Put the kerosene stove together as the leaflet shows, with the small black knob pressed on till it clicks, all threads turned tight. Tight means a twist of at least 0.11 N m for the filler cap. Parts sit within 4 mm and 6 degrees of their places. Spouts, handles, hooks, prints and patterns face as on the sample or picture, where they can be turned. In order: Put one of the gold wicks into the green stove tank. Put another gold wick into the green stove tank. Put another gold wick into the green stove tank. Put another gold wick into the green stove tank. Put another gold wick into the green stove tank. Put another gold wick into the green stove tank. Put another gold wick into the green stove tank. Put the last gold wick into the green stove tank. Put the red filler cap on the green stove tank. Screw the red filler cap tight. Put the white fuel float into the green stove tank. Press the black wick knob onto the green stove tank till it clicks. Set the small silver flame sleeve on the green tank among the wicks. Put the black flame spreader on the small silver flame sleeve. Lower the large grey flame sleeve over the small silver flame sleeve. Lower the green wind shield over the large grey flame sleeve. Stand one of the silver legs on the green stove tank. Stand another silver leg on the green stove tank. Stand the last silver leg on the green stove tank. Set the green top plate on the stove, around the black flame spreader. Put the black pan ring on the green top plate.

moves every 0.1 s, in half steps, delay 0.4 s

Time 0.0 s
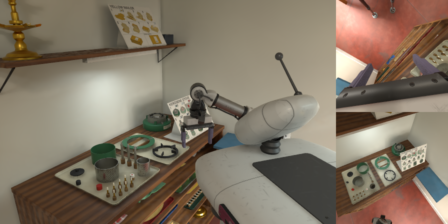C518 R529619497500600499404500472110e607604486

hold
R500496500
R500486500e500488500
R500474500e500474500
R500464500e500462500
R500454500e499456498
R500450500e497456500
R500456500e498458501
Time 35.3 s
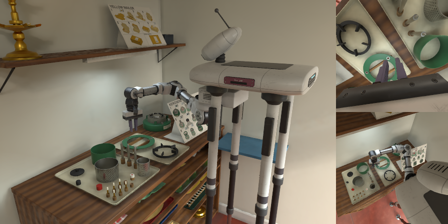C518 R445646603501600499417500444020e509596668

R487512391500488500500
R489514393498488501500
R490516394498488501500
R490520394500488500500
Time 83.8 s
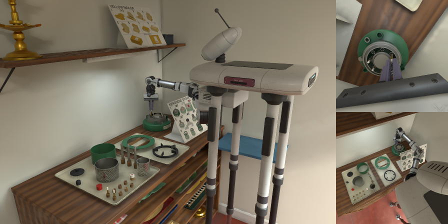C518 R466652722498600499401498489006e545604680

R500536500
R500538500
R500536500
R500524500
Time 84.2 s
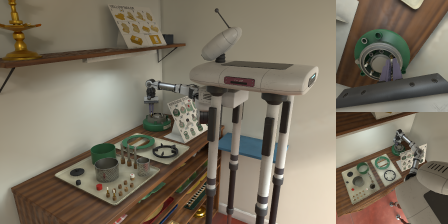C518 R466657722498600499401498489006e546607681

hold
R500508500
R500504500
R500502500
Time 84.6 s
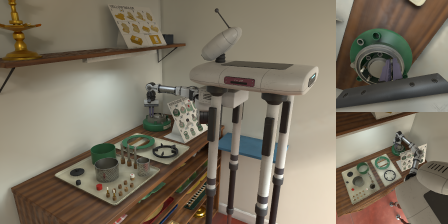C518 R466663722498600499401497489006e546610681

hold
hold
R500502500500500500514
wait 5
R499488498
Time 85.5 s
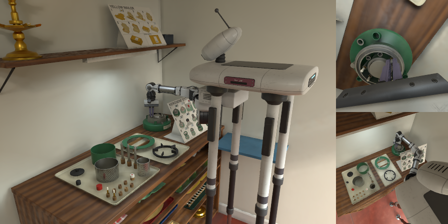C518 R466663722498600499401498489006e546610681

R499466496500498500500
R497452479500496500500
R492448451500492500500
R488456426499490498500
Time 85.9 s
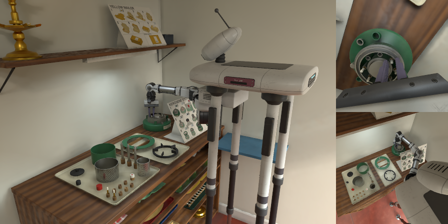C518 R466663722498600499401498489020e546610681

R483468405500488500500
R481478397500488500500
R481484394499488498500
R482488391499490498500
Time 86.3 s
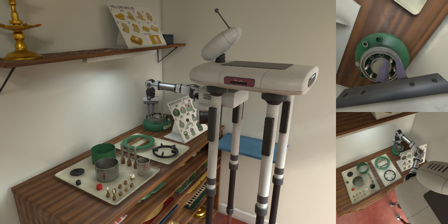C518 R465654717498600499401498485020e547605681

R482492391500490500500
R482494391500488500500
R480496392498488501500
R480496392497490500500
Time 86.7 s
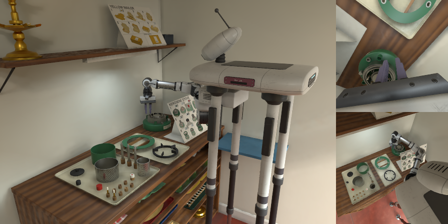C518 R461649695498600499403498477020e549602680

R482498391499490498500
R482500391500488500500
R482500391500488500500
R480500392500490500500
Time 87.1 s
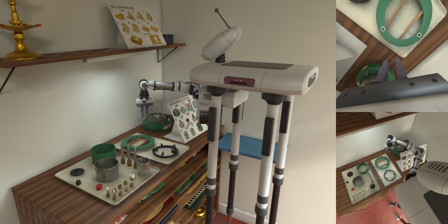C518 R456647672498600500405498468020e546600680

R480500392498490501500
R482502391497490500500
R483502393499490498500
R481502394500490500500
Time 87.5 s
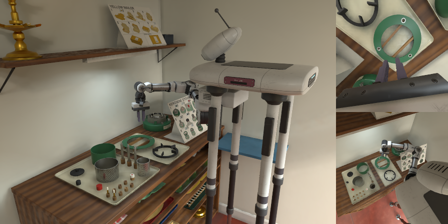C518 R452647648499600500408499461020e537598678

R480502392500488500500
R482502391500488500500
R482502391500490500500
R483500393498490501500
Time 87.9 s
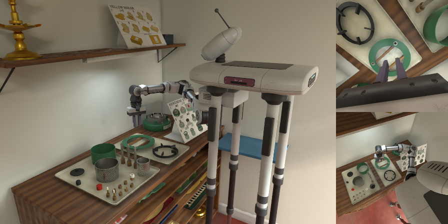C518 R448647625499600499411499454020e523596674

R480498392498490501500
R480498392500490500500
R480500392500488500500
R483502393499488498500
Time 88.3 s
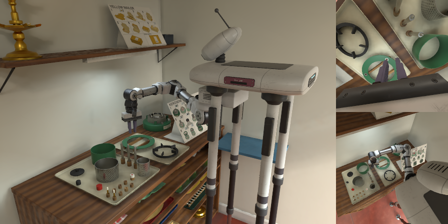C518 R443648601499600500415499447020e506594665

R483506393499490498500
R481512394500490500500
R481514394500490500500
R481516394498490501500
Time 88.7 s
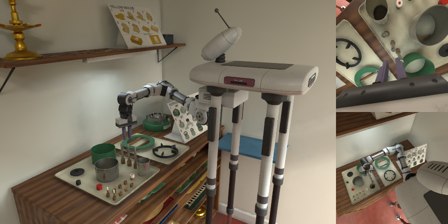C518 R439647578500600500420500440020e490592652

R481518394498490501500
R481520394500490500500
R481522394500488500500
R483526395498488501500
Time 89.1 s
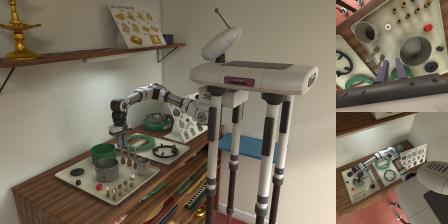C518 R434649555501600500425501434020e476593634

R483530398500488503500
R482536401498490501500
R483546405500490500500
R486554427500490500500
